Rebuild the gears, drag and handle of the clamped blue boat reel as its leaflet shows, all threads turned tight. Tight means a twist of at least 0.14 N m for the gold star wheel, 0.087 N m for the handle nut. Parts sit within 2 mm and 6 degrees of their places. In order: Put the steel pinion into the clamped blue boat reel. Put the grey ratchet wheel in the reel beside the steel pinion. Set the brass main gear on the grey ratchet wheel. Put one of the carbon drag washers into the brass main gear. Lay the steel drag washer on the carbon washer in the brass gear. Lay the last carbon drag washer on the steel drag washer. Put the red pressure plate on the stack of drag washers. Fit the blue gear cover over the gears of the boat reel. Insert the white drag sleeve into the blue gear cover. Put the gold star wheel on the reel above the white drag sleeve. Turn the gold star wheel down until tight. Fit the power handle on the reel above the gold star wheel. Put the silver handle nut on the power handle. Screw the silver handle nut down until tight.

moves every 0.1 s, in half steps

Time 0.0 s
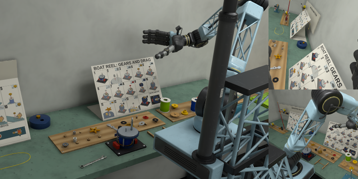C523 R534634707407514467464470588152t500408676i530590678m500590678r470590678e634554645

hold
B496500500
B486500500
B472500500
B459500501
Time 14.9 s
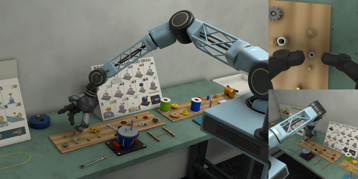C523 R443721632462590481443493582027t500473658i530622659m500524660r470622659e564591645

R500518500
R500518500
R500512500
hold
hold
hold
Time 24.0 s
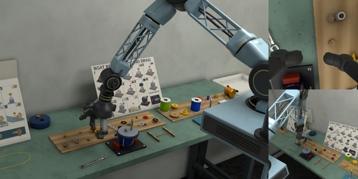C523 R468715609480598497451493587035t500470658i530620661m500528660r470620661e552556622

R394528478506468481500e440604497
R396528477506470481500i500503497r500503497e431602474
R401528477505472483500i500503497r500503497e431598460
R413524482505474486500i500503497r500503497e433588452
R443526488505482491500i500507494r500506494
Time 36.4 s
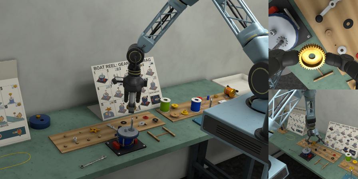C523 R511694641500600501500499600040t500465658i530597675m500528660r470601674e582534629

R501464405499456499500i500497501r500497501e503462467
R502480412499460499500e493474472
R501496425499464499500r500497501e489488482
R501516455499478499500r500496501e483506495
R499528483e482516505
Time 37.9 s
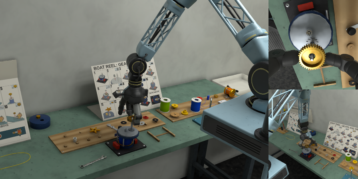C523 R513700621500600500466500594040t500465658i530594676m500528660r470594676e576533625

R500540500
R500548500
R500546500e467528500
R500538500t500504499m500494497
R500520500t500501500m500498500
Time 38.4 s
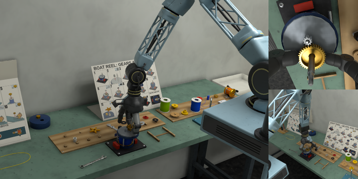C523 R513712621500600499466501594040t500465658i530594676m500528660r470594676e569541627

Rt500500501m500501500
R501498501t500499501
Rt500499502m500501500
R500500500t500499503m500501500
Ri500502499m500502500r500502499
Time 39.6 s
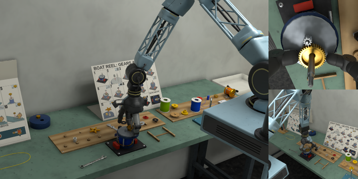C523 R513712621500600500466500594045t500464660i530596675m500532660r470596675e569541627

Rt500498499
Rt500498502
Rt500498504i500509496m500502500r500509496
R500496500t500499502i500516491m500503501r500518490
R500480500t500499502i500515491
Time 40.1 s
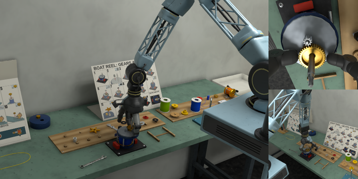C523 R513711621500600500466500594048t500462661i530603672m500534660r470604672e569541627

R500460500i500511493
R500438500t500500499i500510493r500509494
R502428504500506500500t500503496i500513490m500499499r500512491e541454489
R498434517500526500500t500506496m500495499e533458485
R493448531499548499500e521470486
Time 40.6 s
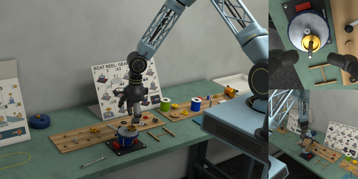C523 R513696623500600500474499597046t500464659i530622659m500534660r470622659e577531624

R489478544499566499500t500503499m500495500
R489508550499578499500
R489528553500582500500t500502500
R489532553500580500500e466522496
R489534553500580500500
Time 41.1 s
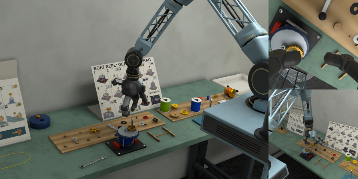C523 R510697634500600499537500593038t500467658i530624657m500529660r470624657e573533623

R489534553501580499500t500501500
R489534553503580500500
R489532553503580500500e464528494
R489532550501580501500t500501500e463530496
R489534553501580501500e465532497
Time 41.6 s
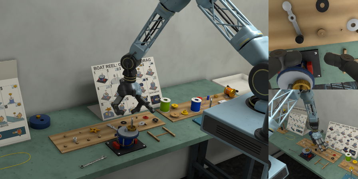C523 R507707650500600499594500534037t500468658i530624657m500529660r470624657e565541623

R489534553500580500500e466536498
R489534553501580499500e476540508
R491534551501580499500e488546522
R491538551501578501500e494548527
R492548544501570501500e492552526
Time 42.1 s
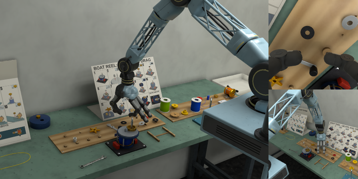C523 R504715663501600499594499467037t500469658i530624657m500529660r470624657e559553627

R493556534500556500500e491556524
R495552520500532500500e495550523
R499540510501512501500e504534520
R501520501e505518513
R501506499e502504504
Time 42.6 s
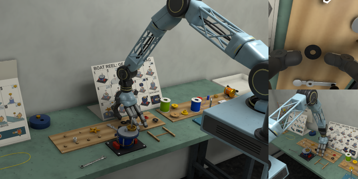C523 R503728669500600499577500436037t500469658i530624657m500529660r470624657e559565633

Re500498500
hold
hold
R503504500
R504510501e507510510
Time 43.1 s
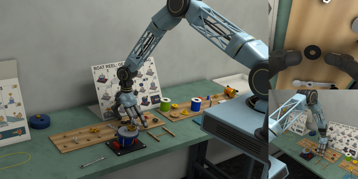C523 R503729669500600500577500437037t500469658i530624657m500529660r470624657e559565633

R504514501e512516517
R501512501e508514512
R501506501e502506504
R500504500e500504503
Re503502503
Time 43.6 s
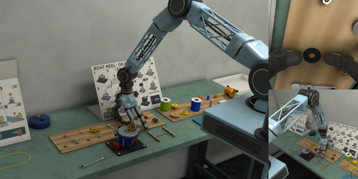C523 R503730669500600500578500437036t500469658i530624657m500528659r470624657e561567636

Rt500501501m500499501
Rt500505501m500496501
Rt500505500
Rm500496501
Rt500503500m500495500
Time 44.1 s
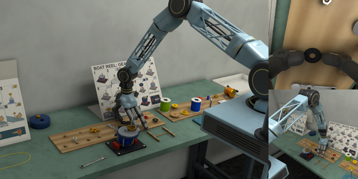C523 R503730669500600500577500437028t500473658i530624657m500525660r470624657e561567636

hold
Rt500503500m500496500
Rt500499500m500499500
Rt500500499i500497503m500497499r500497503
Rt500501499i500494505m500496498r500493506
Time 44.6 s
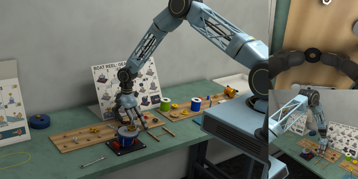C523 R503730669500600500577500437025t500474657i530623658m500522659r470623658e561567636

R500502500t500502499i500492506m500495498
R500494500i500492506m500495499r500492506
R500486500i500492506r500492506e510490504
R501478496t500503499i500492506r500492506e516486506
R504474490500496500500i500492505r500492505e520480505
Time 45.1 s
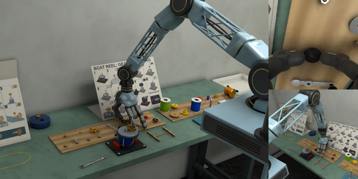C523 R504727669500600500578500437025t500474657i530613666m500522660r470611668e563565636

R508466474500490500500i500492505m500495498r500494504e527470506
R513456457500484500500i500492505r500496503e538458506
R518444440500480500500r500495503e540444499
R521436430500476500500i500494503r500498501
R518430424499474499500i500495503r500500499
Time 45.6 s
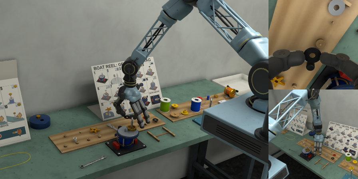C523 R507715657500600501586501450025t500474658i530603672m500522660r470604672e571551635

R521432424499474499500r500499500
R523432426499474499500
R524432427499474499500r500495502
R519436430499476499500
R517444437499478499500
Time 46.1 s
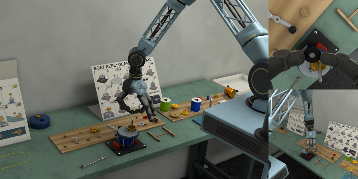C523 R513695635500600501597501474025t500474658i530600674m500522660r470600673e578532625

R514464453499484499500
R509484470497490500500e507484487
hold
R500500497
R500500500499500499500
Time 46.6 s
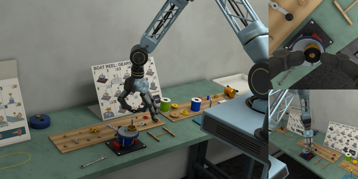C523 R515692629500600500598500480025t500474658i530600674m500522660r470600673e580527621

hold
hold
R498504487
R496508475
R493508466
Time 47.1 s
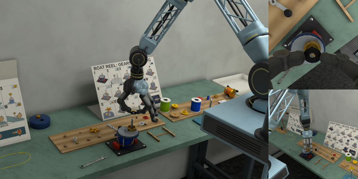C523 R514693626500600500598500480025t500474658i530600674m500522660r470600673e578527621

R493508466
R495512473
R498516482
R498518490
R500520497
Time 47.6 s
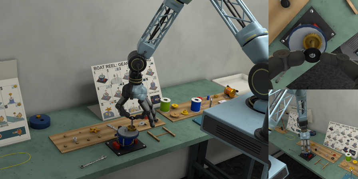C523 R513696620500600500598500480025t500474658i530600674m500522660r470600673e573528618

R500522500
R500524500
R500532500
R500540500
R500540500
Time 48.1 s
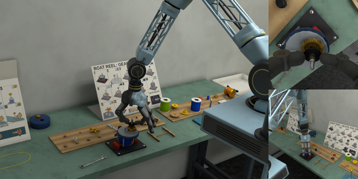C523 R513706620500600499598500480024t500474658i530600674m500521660r470600673e569534620

R501532499m500496498
R501516499t500501500m500499500
R500504500t500499500m500501500
hold
Rt500498500m500501500
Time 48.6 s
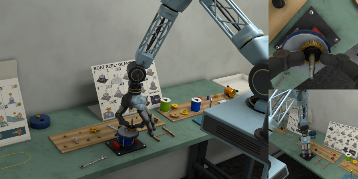C523 R513709620500600500598500480025t500474657i530600674m500521659r470600673e566536620

Rm500502500
Rt500496501m500504501
hold
Rt500496501m500504501
hold
Rt500497501m500503501
hold
Rm500503502
Rt500498501
hold
R500500500t500496501m500505502
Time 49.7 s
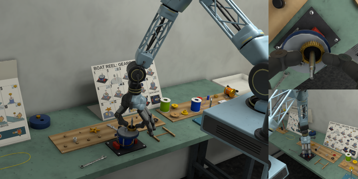C523 R513708620500600500598500480032t500469657i530600674m500525659r470600673e566536620

R503490506501502499500t500496501i500512493m500507502r500512493
R505482515503504497500i500518489m500507502r500518489
R511494541505510494500t500501500i500518488m500502500r500518488
R519516567510516490500t500503500i500514490m500499499r500514490e483512498
R521530583512520487500i500509493m500497499
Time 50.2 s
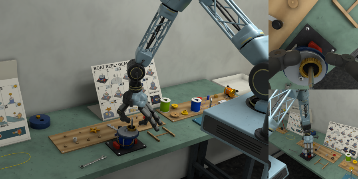C523 R517709631506600504596495471039t500468658i530621660m500530661r470620660e566537620

R523530587514522485500m500498499r500505496
R526530590514522485500i500502498r500503498
R527532591515522487500r500502498
R525534591515522487500i500501499
R524532588515520487500i500503497
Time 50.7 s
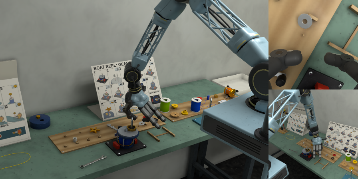C523 R523717656521597513586488451036t500469658i530622659m500529660r470621660e560547624

R523528584514520485500r500504496e470548505
R520526573512518487500r500505496
R512526546510512493500
R506524522r500504496
R502514507
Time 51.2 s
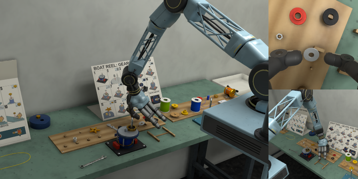C523 R527724669530594517579486441036t500469658i530622659m500529660r470624657e555558626

Rr500501499
R500502500501500499500
R501500499
hold
hold
hold
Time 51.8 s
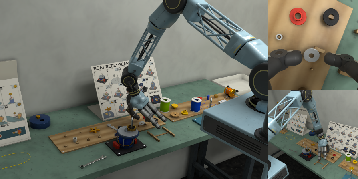C523 R527724669530594518579486441036t500469658i530622659m500529660r470625656e554559626

R501508499
R501518499
R501520499
R500516500
R501510499
